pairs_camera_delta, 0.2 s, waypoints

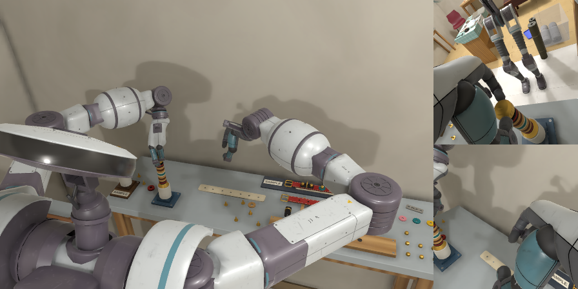R 29 31 1434, -37 77 52, -4 -57 82, 29, tips 24 24 133, 25 93 135, 9 54 92. L -228 65 1538, 6 83 56, -7 -56 83, 18, tips 24 -32 133, 26 -84 136, 9 -56 78. Camera 1934, -7 -82 -57

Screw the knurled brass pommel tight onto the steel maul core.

R: grip=-1 thumb thumb_x=+0 thumb_y=+0 thumb_z=+0 middle middle_x=+0 middle_y=+0 middle_z=+0 | L: position x=+0 y=+0 z=+1 rotation rx=-0.8 ry=-9.0 rz=-6.2 grip=+2 thumb thumb_x=+0 thumb_y=+2 thumb_z=+0 index index_x=+0 index_y=-1 index_z=+0 middle middle_x=+0 middle_y=+0 middle_z=+0
